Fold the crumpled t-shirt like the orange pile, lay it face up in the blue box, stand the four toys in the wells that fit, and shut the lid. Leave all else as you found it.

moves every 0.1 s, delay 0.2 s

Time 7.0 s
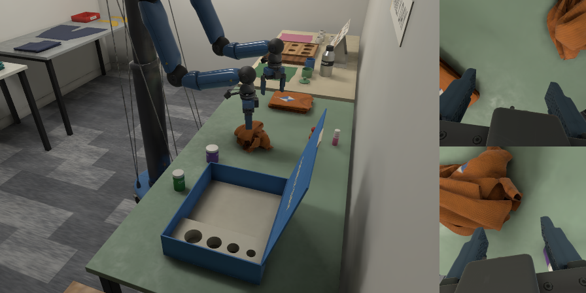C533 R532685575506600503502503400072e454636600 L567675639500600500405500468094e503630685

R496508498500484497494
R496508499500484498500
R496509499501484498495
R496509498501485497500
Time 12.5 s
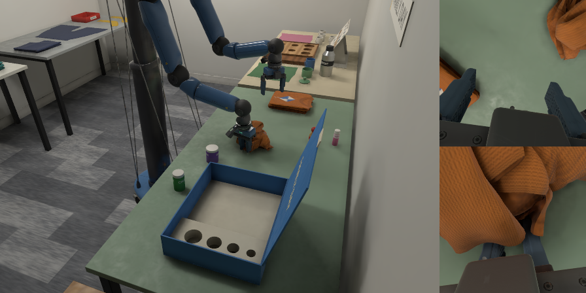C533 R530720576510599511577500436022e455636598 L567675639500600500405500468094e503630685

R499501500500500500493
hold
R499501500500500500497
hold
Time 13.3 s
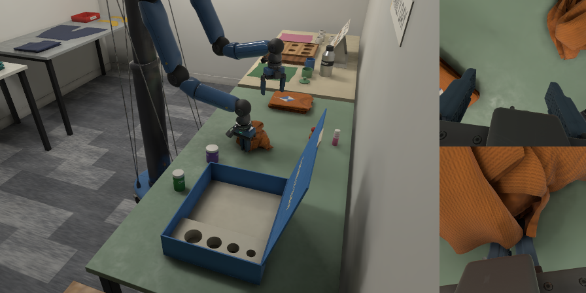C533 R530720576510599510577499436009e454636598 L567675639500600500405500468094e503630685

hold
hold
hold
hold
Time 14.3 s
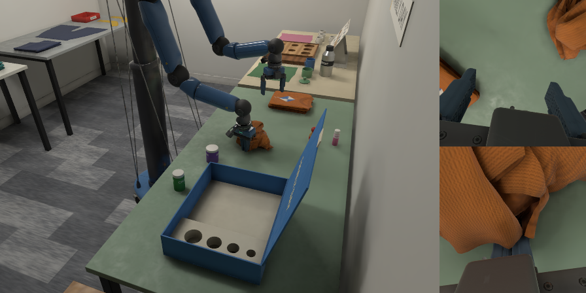C533 R530720576509599511577500436006e455636598 L567675639500600500405500468094e503630685

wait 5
R498491498502500499500
R496481495504500497500
R496477494504500497500
R495477495504500497500
R496477495504500497500
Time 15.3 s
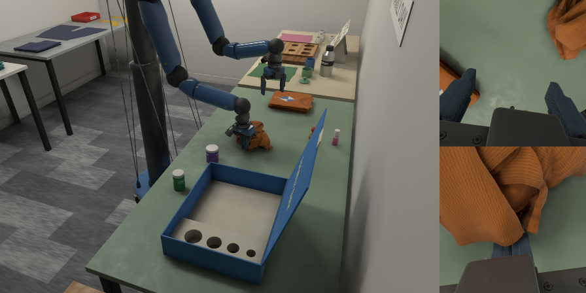C533 R530715575511598513577500436006e452637598 L567675639500600500405500468094e503630685

R496479495504500497500
R498487497
hold
hold
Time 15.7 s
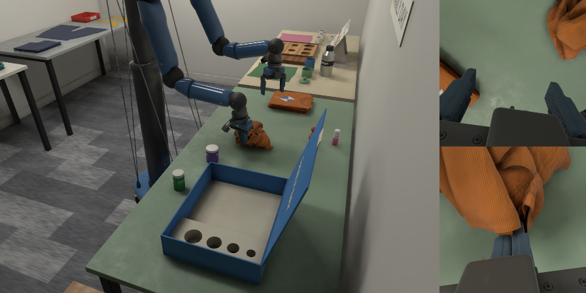C533 R528707573515597518577500436006e448638599 L567675639500600500405500468094e503630685

hold
hold
hold
R500497501501500499500 L499499502
R501482504504500496500 L496498508497502499500
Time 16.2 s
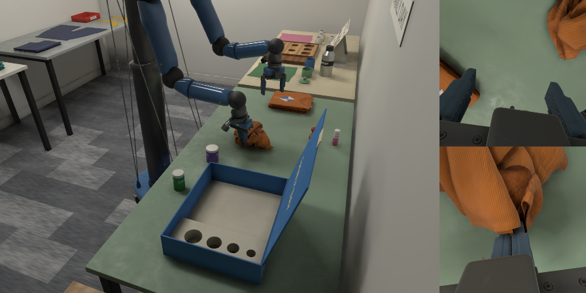C533 R528705572516597520577500436006e448638598 L567675639500600500405500468094e503630685

R502466508507501494500 L493497515495503499500
R502459511509501493500 L492497518494503498500
R502458511509500493500 L492496517493504498500
R503459511509500493500 L492497516493504498500
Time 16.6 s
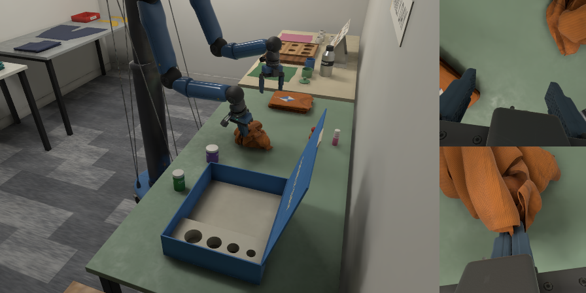C533 R528695574523594526576499436006e446638599 L565674643501600495404500471094e500632688

R503460511509501493500 L493497516494503499500
R503459512509501493500 L493498515494503499500
R504458512509501493500 L493498515494504498500
R504459512509501493500 L493498515494504498500
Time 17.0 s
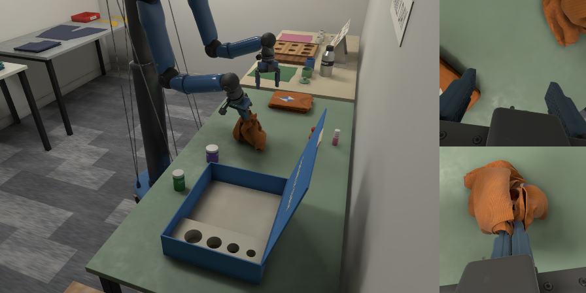C533 R530676579533586538576500435006e444639600 L561673650503599484403500476094e493636696

R503458513509500492500 L493499514493503499500
R503458514509500492500 L493499513493503499500
R504458514509500492500 L493499512494503499500
R505458514509501492500 L493500512494503500500
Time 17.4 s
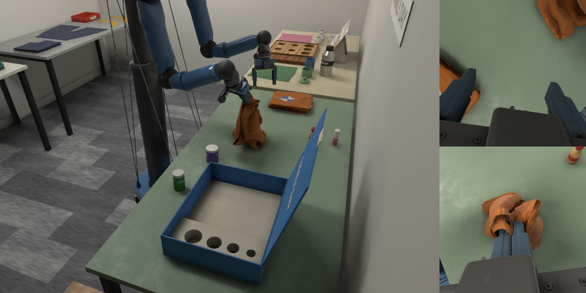C533 R531657585543576548575500434006e443639599 L558672657505596474402500481094e486638701

R505459515509501493500 L493500512493503500500
R504458516509500493500 L493499512493503499500
R504458516509500492500 L494499511493503499500
R505458516508500492500 L493499511494503500500
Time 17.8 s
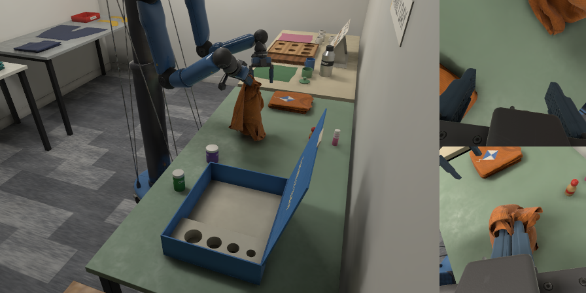C533 R533639592552564557574500433006e444638598 L555672662504593464401499486094e480639706

R505457517508500492500 L493499511494503500500
R505457518509500492500 L494500511493503499500
R505458518509500492500 L494499511493503499500
R505458518509501492500 L493499510494503500500
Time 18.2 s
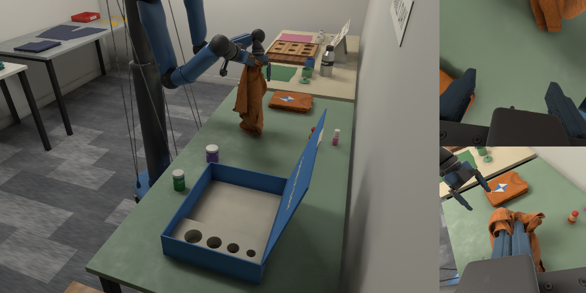C533 R535620599559550564574499433006e447638597 L552672667503589454400499491094e475640708

R505457519509501492500 L494499510494503500500
R505457520509500492500 L494499510493503500500
R505457520509500492500 L493499509493503500500
R506457520509500492500 L494499508493502499500
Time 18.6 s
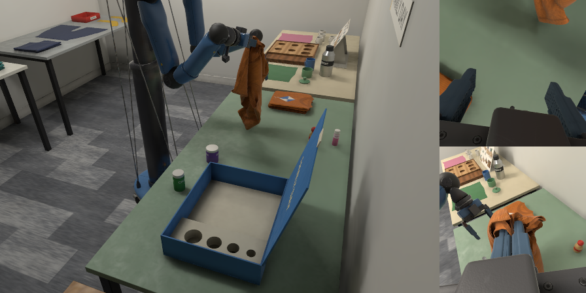C533 R538601607564534569573500432006e450637596 L550671671501584445400499496094e472640709

R506458520508501492500 L494498508493502499500
R505457521508501492500 L494498508494503499500
R504460520508500492500 L494499507494503500500
R503476512505500495500 L497500504496502500500
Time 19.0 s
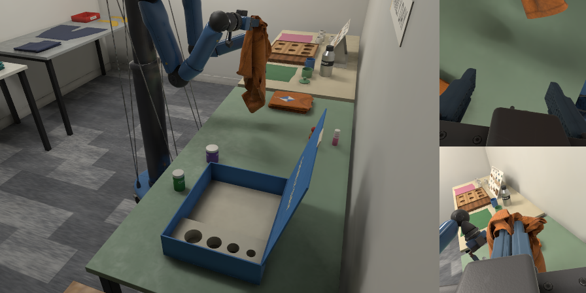C533 R540582616568517572573500431006e456635596 L547671675500577436400500500094e469640710

R501492504 L499500501
hold
hold
hold
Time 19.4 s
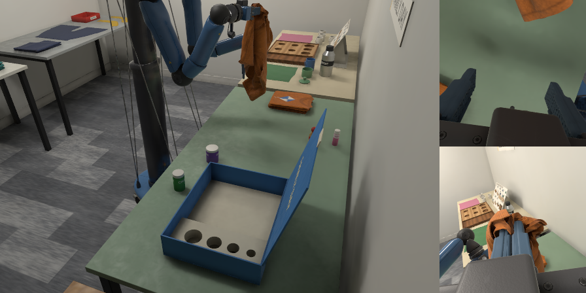C533 R541573621568509572573500431006e460634596 L546671677499574433400500502094e468640710

hold
hold
hold
hold
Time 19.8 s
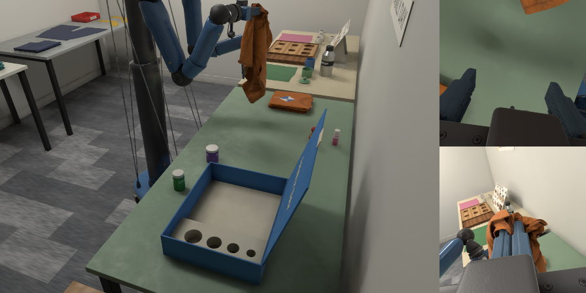C533 R541573621568509572573500431006e460634596 L546671677499574433400500502094e468640710

hold
hold
hold
hold
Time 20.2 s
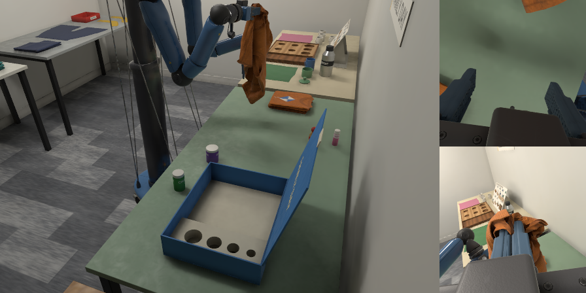C533 R541573621568509572573500431006e460634596 L546671677499574433400500502094e468640710

hold
hold
hold
hold
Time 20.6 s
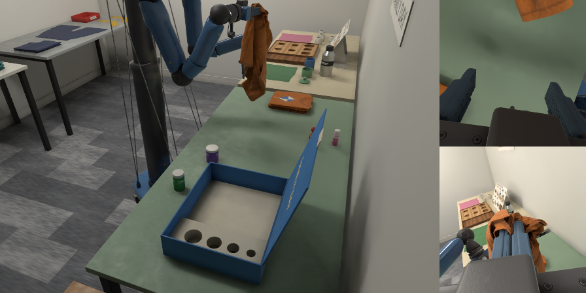C533 R541573621568509572573500431006e460634596 L546671677499574433400500502094e468640709

hold
hold
hold
hold
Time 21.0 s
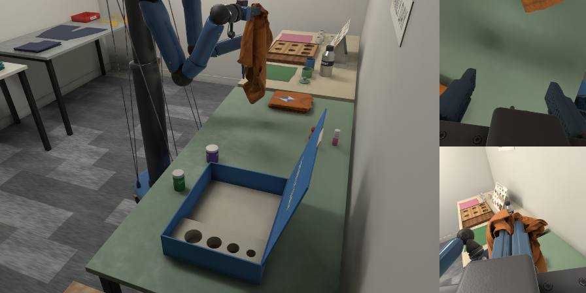C533 R541573621568509572573500431006e460634596 L546671677499574433400500502094e468640710

hold
hold
hold
hold
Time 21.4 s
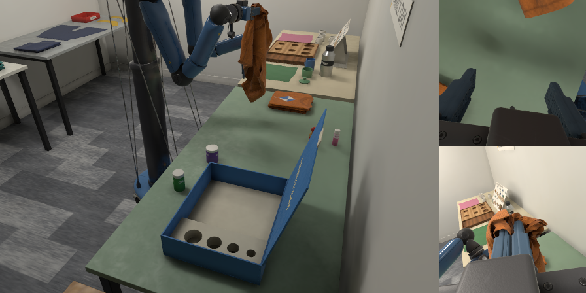C533 R541573621568509572573500431006e460634596 L546671677499574433400500502094e468640710

hold
hold
hold
hold
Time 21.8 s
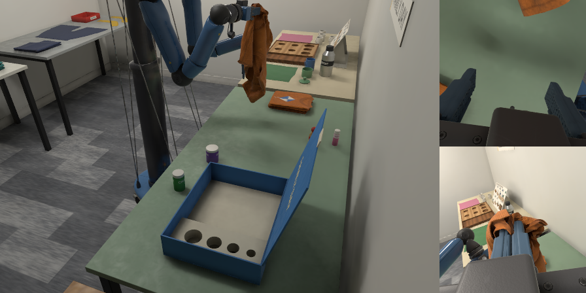C533 R541573621568509572573500431006e460634596 L546671677499574433400500502094e468640710

hold
hold
hold
hold
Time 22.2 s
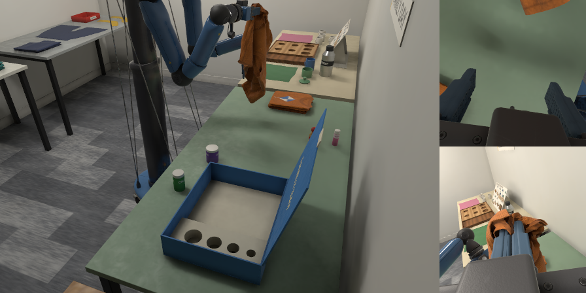C533 R541573621568509572573500431006e460634596 L546671677499574433400500502094e468640710

hold
hold
hold
hold
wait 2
